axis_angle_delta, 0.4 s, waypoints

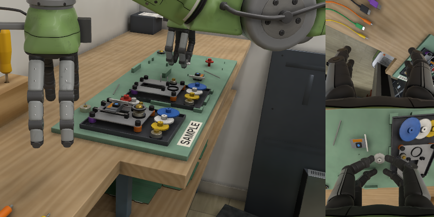R 447 -158 77, 0 -1 -100, -4 100 -1, 20, tips 18 -18 147, 18 18 146, -18 15 145, -18 -14 146. L 434 403 143, 0 0 -100, 51 -86 0, 126, tips 18 74 147, 18 -74 147, -18 -74 147, -18 74 147. Base. Camera 120 814 374, 32 -86 -40, -92 -38 6

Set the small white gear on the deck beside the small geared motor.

right position: 2.0 5.5 -0.1; rotation: 0.03 -0.01 -1.00 15.0; gripper: 0.5; thumb: 0.0 0.3 -0.1; index: 0.0 -0.5 -0.2; middle: 0.0 0.0 0.0; ring: 0.0 0.0 0.0
left position: 0.0 0.0 0.0; rotation: -0.97 0.22 0.10 0.1
base: 0.0 0.0 0.0
